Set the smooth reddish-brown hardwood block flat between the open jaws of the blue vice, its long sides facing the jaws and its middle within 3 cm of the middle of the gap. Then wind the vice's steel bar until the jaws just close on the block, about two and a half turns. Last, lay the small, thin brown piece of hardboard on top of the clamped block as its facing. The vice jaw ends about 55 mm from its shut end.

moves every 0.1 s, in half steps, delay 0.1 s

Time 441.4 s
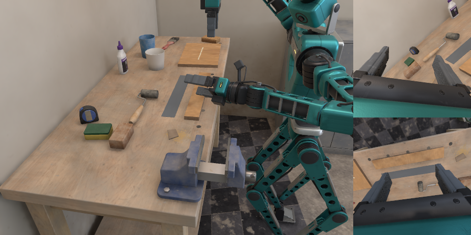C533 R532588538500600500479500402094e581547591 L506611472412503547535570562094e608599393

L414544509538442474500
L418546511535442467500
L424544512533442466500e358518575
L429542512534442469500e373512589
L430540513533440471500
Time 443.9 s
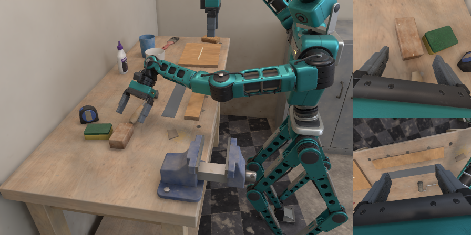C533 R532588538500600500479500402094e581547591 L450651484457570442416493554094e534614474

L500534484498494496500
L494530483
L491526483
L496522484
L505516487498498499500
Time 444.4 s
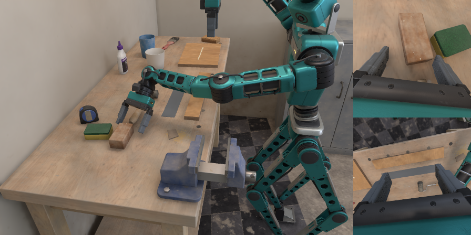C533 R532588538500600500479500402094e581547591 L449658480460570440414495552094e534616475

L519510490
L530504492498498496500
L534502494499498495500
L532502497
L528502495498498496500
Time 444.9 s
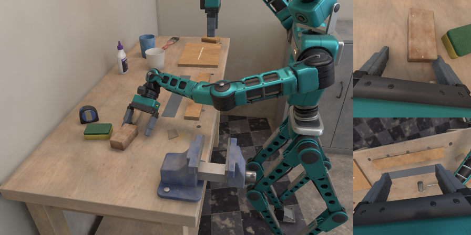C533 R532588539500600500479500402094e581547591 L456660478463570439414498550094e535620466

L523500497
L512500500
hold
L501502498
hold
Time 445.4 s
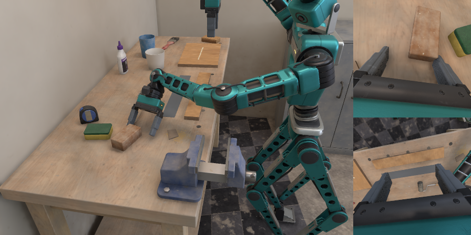C533 R532588539500600500479500402094e581547591 L459660477464569438413500550094e535621464

hold
hold
L491500504500502500474
L482502508
L479504509500502500500
L482504508500502500500
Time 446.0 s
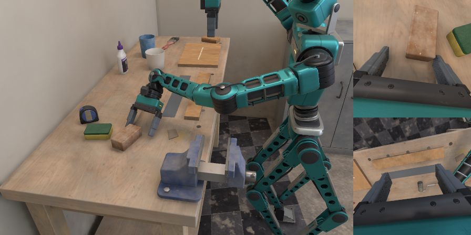C533 R532588538500600500479500402094e581547591 L457661478464569438414500550094e535620466

L491502504500502500500
L496500502
hold
L500500500
L500500500500500500460
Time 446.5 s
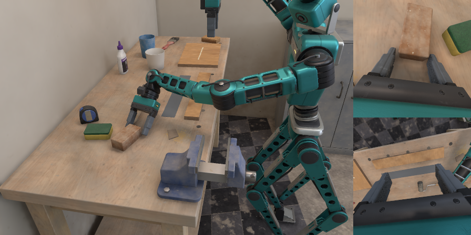C533 R532588539500600500479500402094e581547591 L455661479463570438414500551068e535620470

L500500500500500500460
L500500500500500500460
L500500500500500500490
L500500500500500500490
L500500500500500500490
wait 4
L505480499
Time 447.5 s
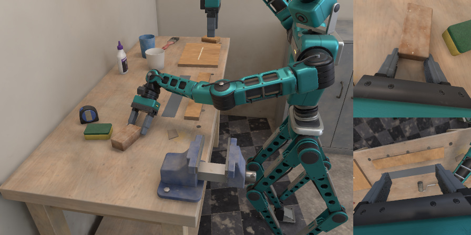C533 R532588538500600500479500402094e581547591 L455661479463569438414500551054e535620470

L513458494
L531442486500496500500e500482452
L552438477500492500500e502482436
L569438468500490500500e506486430
L575440465500490500500e508468426
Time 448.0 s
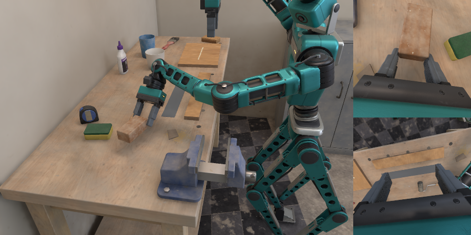C533 R532588539500600500479500402094e581547591 L466647474466570437412500548054e535616456

L574444467498490499500e509424429
Re500500500 L573448466498490499500e512394435
L575448462498488499500e519392442
L580448461499488497500e529400450
L582442462499488497500e538400455
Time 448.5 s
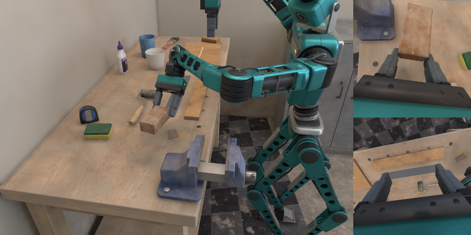C533 R532588538500600500479500402094e581546592 L487632465471570434408499540054e540591438

L583442460498486499500e543408460
L585446461500486500500e550416462
L587456460498488499500e554428462
L589474457498488499500e554446462
L591494458498486499500e552464458
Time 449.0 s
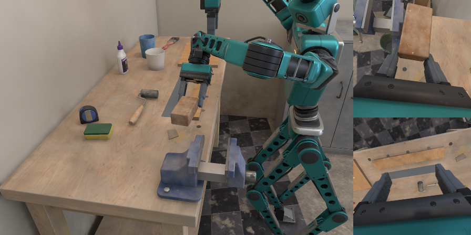C533 R532588539500600500479500402094e581547591 L511620454479569431404500529054e554570426

L582512462500486500500e542478467
L566526469500488500500e530496471
L547528479499492497500
L531522486
L517512494498498499500
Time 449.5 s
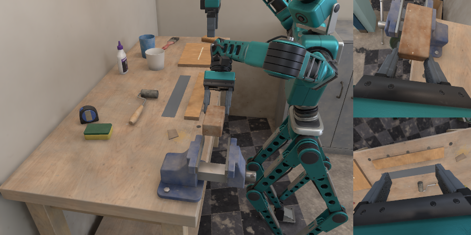C533 R532588538500600500479500402094e581547591 L527625447485570430402500522054e561569420

L505504499499498502500
hold
hold
L497512489
L495526476
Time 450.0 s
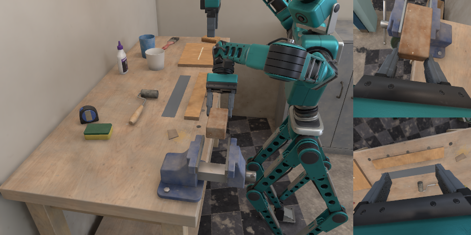C533 R532588539500600500479500402094e581547591 L528627446485570430402500521054e562571418

L494538466
L493542464
L492544461
L492544461
L494538466e512518484
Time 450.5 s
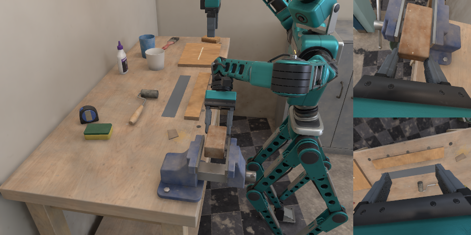C533 R532588539500600500479500402094e581547591 L526638436485570430402500521054e565578412

L494528474
L495520481
L497516482e507522488
L496512484e508526486
L496510486e509518489
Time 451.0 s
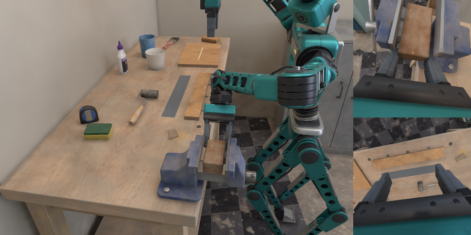C533 R532588538500600500479500402094e581547592 L524645429485570430402500521054e568585407

L498506492e504516493
L499504497500500500510
hold
hold
hold
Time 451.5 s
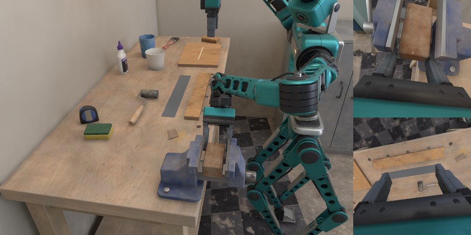C533 R532588538500600500479500402094e581546592 L524646428485569430402500521063e569587406

hold
hold
L504488516
L510478531
L517488539500498507500
L524512539504494516500
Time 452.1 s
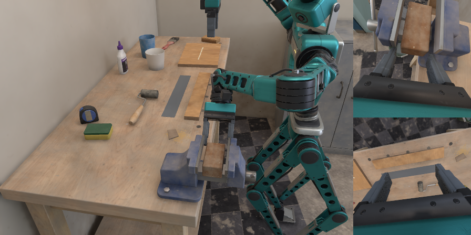C533 R532588539500600500479500402094e581547592 L526643433485570430402499520064e567585408

L531546530508490526500
L537574519513486533500
L537584512517488539500
L530584508518492540460e508562486
L523582504520500541460e525574473
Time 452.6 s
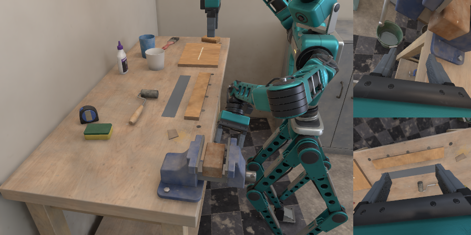C533 R532588539500600500479500402094e581547592 L534660439470570435406468510064e564591409

Re500500500 L517580498518510540460e540572470
L515572495514522536460e547558474
L517562494507532532460e551542472
L527544493502536529465e559534474
L539524492498538527500e567520472
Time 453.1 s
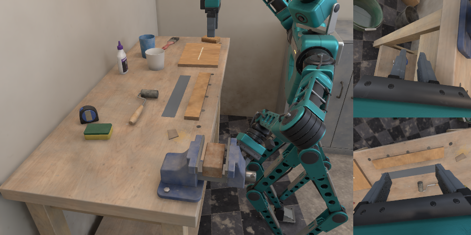C533 R532588538500600500479500402094e581547592 L541681438434559454427435521017e577610401

L547502490494540527500e578500469
L551482488492542526500
L554466482492540526500
Re498500499 L553454480491540525500e582434482
L550444473486540524500e567418492
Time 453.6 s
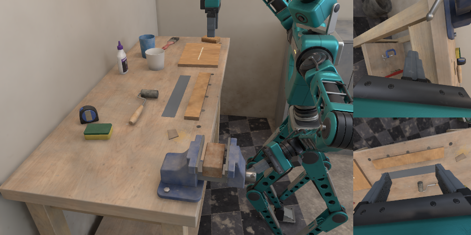C533 R532588538500600500479500402094e581547592 L554676434411540478454424546000e595605395

L542436467483538522500e549406503
L528428459478536518500e535394515
L513424450475534516500e531388527
L491424447479530513500
L473426450482526511500
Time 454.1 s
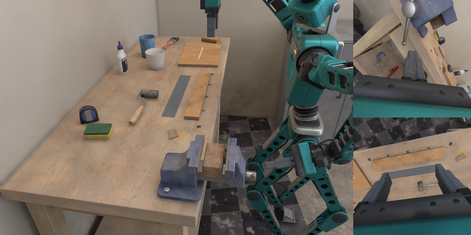C533 R532588539500600500479500402094e581547591 L562655421403522507490432573000e611572399

L467434458489520507500
L466446467496516507500
L474460476500510504500
L484474484499506502500
L492486493
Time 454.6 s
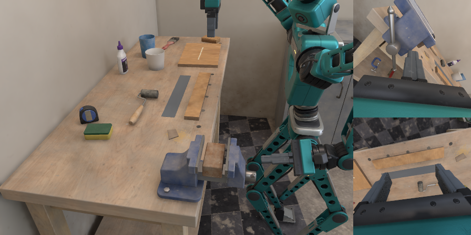C533 R532588538500600500479500402094e581547591 L554642413404518520504436577000e613558407

hold
hold
L489504507
L478508515
L474516525
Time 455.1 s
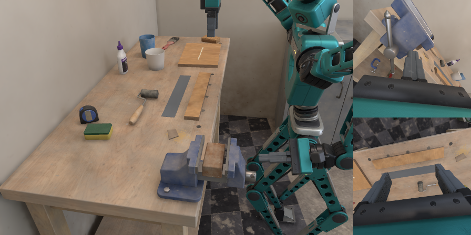C533 R532588539500600500479500402094e581547591 L552642414404518520504436577000e613558407

L478526531
L486540529
L492554523
L494568506
L496574486
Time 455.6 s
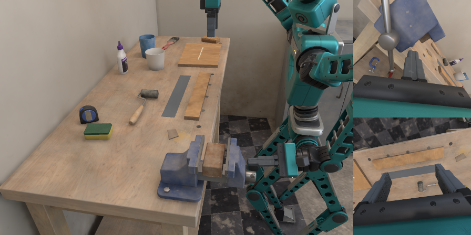C533 R532588539500600500479500402094e581547592 L548653421404518520504436577000e610568401

L493566464
L487552446500500500500
L483538430
L482520418
L483488421
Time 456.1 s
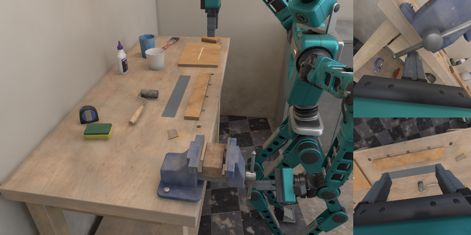C533 R532588539500600500479500402094e581547592 L545666408404517521505436577000e604583396

L485462429
L488440445
L490424462
L495416488
L501418514e535432532
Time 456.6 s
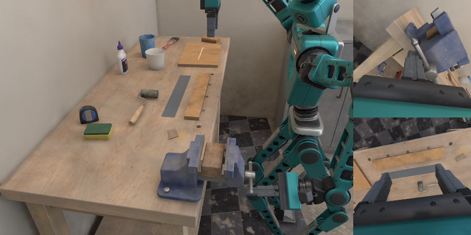C533 R532588538500600500479500402094e581547591 L542651396404519520504436577000e608570400

L507430541
L512446560501500503500
L515466575
L517486586
L517518583
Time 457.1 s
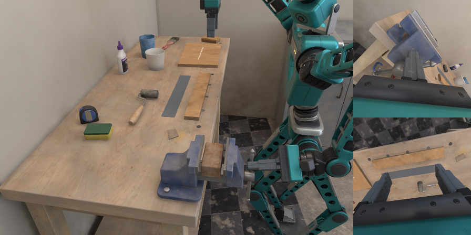C533 R532588538500600500479500402094e581547591 L545641411403518519503437577000e614559406

L512546567
L509566549
L506578534
L499582502
L494576474
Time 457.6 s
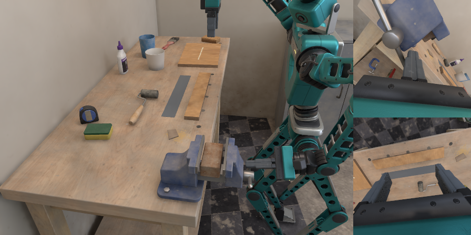C533 R532588539500600500479500402094e581547592 L546657420403516519505436577000e608576398

L489562450
L487544435
L485524422
L483500417
L485470427
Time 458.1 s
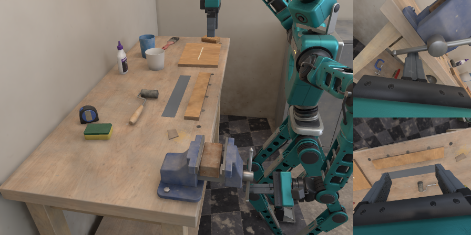C533 R532588538500600500479500402094e581547592 L542665403404517521506436577000e604583396

L487446442
L490428462
L493418480
L501420510e536432530
L507428536
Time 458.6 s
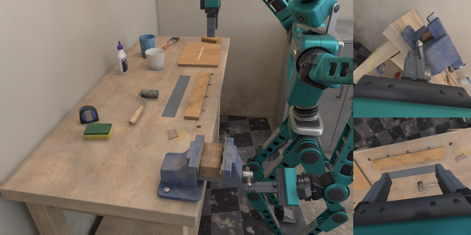C533 R532588538500600500479500402094e581547591 L541648397404519520504436577000e611568401

L511444557
L514462572
L515484582
L516512585
L513544570
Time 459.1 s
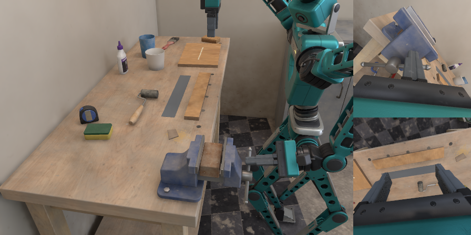C533 R532588539500600500479500402094e581547592 L544642414403518518503437577000e615561405

L510564554
L505576535
L500584507
L496580479
L491568456
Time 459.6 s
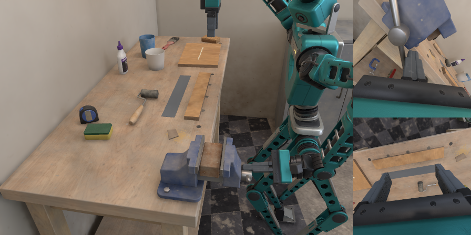C533 R532588539500600500479500402094e581547592 L544658420403516520505436577000e609576398

L487546437
L484532424
L483506417
L484476424
L488450440
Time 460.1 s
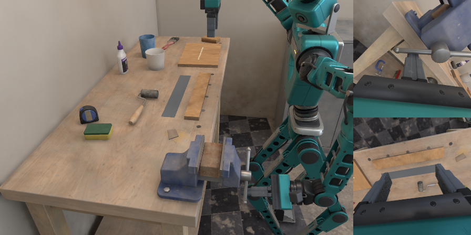C533 R532588539500600500479500402094e581547592 L540663401404517521506436577000e605582396

L490434453
L494428471e535444520
L499430495
L502444513
L502458520
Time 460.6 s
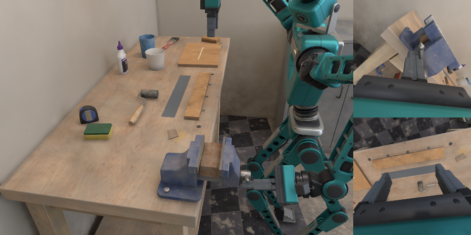C533 R532588538500600500479500402094e581547591 L539648396404518520504436577000e611570400

L504470521
L503478518
L503484515
L501492510
L501498505
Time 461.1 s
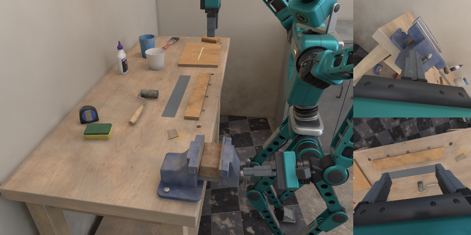C533 R532588538500600500479500402094e581547592 L540642401404518520504436577000e615563404

hold
hold
L520502493
L538502485499500502500
L545486482491492504500
L538466485481486510500
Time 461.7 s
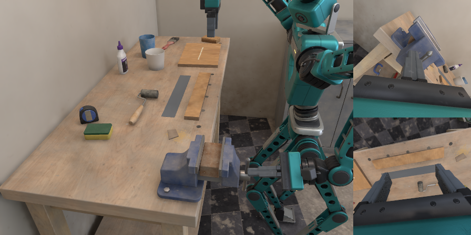C533 R532588539500600500479500402094e581547592 L544642400403517520504437577000e615563404

L526448494471482514500
L511434504465482517500
L488430521462488515500
L461434535461494508500
L437452542465494496500
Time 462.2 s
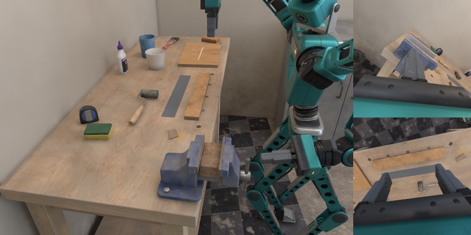C533 R532588538500600500479500402094e581547592 L549627400400508502498461592000e625553413

L420470546470492488500
L415484552475492483500e466472520
L415492555478492478540e454476515
L421500558481492473540e453478514
L428504560482494471540e442476520
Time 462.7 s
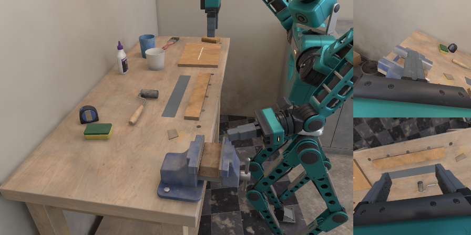C533 R532588538500600500479500402094e581547591 L527618413402519491489489599000e619545420

L437508561484496472540e440478521
L447510560486496471540e445484519
L453512558488496472540e445490519
L458516557489496471540e441492519
L462522554491494467536e438496520
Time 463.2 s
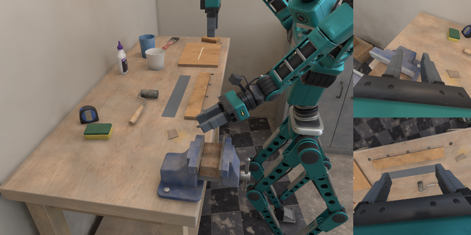C533 R532588538500600500479500402094e581547592 L510620430411543482484507598043e603540425

L466524552496490467500e433500519
L467530553499486465500e428506521
L469536554503484463500e422514524
L468542560509482461500e416524521
L468544567514482460500e411542511
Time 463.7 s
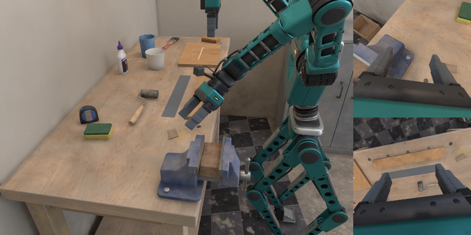C533 R532588539500600500479500402094e581547592 L500628445433568472477517596079e583541432

L471548571519484458500e411560495
L475550571522486457500e413574491
L480548567522490457500e421578496
L482546563523494460500e433574505
L487544559526498462500e442566513
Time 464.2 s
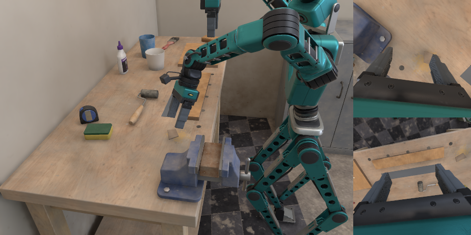C533 R532588538500600500479500402094e581547592 L492641464470593479469512594079e559557433

L490542554527500465500
L492532542520502473500
L493522528514502480500
L497510514508500491500
L500504504
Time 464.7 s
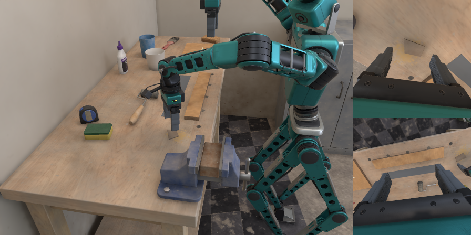C533 R532588539500600500479500402094e581547592 L489651477499600499471501596079e547571438

hold
hold
L498520499
L499540497
L499544497
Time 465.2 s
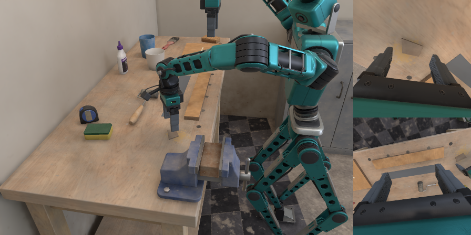C533 R532588539500600500479500402094e581547592 L489655477500600500471500596079e545574438

L498540499
L500532500
L500524500
L500514500
L500506500
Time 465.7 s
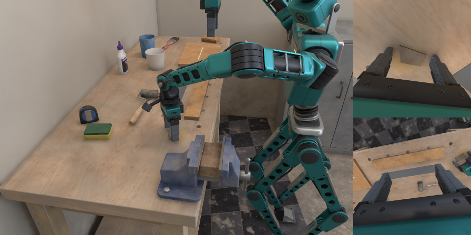C533 R532588538500600500479500402094e581547592 L489663477500600500471500596079e544577439

hold
hold
L500502500501500498460
L500502500500500500460
L500502500500500500460
L500502500500500500460
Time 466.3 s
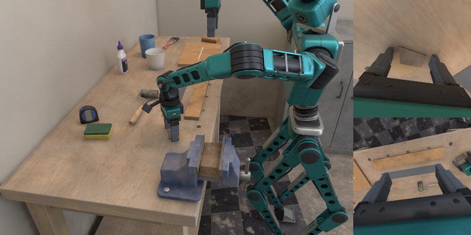C533 R532588539500600500479500402094e581547592 L489664477500600500471500596068e543577439

L498502499500500500460
L500502500500500500460
L500502500500500500490
L500502500500500500490
L500502500500500500490
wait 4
L505482496
